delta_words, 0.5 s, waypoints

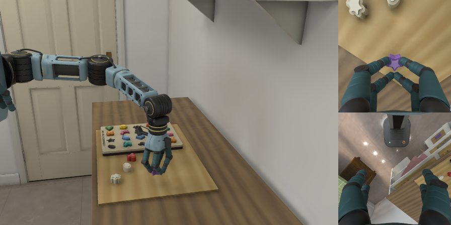R -466 293 743, 0 100 0, 48 0 87, 112, tips 19 -66 131, 19 66 131, -19 66 131, -19 -66 131. L -29 546 904, 0 100 0, 61 0 80, 18, tips 19 17 131, 19 -17 131, -19 -7 129, -19 5 129. Base. Camera 1513, 1 36 93, 100 -2 0

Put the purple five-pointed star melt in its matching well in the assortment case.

R away 1 tipaway 0 L left 116 up 5 away 163 cw 1 close 15t500492498i500514495m500508497r500492497 B500500500
